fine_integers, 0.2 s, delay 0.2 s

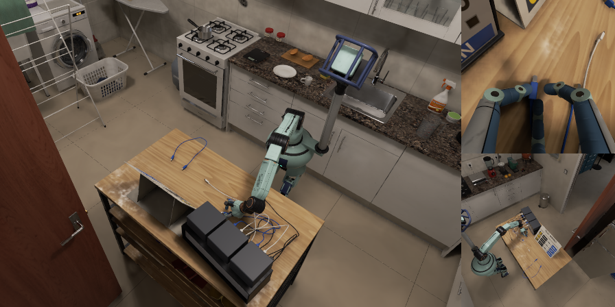R 638 42 26, 6 -61 -79, -100 -9 -1, 22, tips 0 -19 145, 17 10 145, -16 9 145. Base. Camera 1480 641 1574, -56 -41 -72, -64 77 6
63766,4189,2584,19376,-17667,6687,2246,0,-1942,14514,1722,959,14475,-1606,931,14464,0,0,0

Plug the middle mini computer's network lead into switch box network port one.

63753,4203,1813,19370,-17659,6713,3165,0,-2266,14669,2020,1132,14641,-2272,1214,14716,-3,-4,0
